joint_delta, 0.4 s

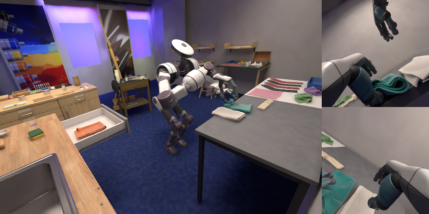R joints 110 45 -60 131 41 -94 67, 702 -91 992, 29 3 -96, 95 6 29, 59, tips 21 18 154, 30 98 155, 6 98 155. L joints 77 48 -69 138 -31 -76 79, 676 73 858, 79 -7 -60, -60 5 -80, 66, tips 21 -15 153, 30 -101 155, 6 -101 154. Torso joints 282. Base. Camera 1192 -1222 1407, -70 59 -41, 67 74 -8

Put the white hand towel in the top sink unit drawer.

R500500500500500500500499t500500500i500500500m500500500 L506499508503535494491501t500500500i500501500m500500500
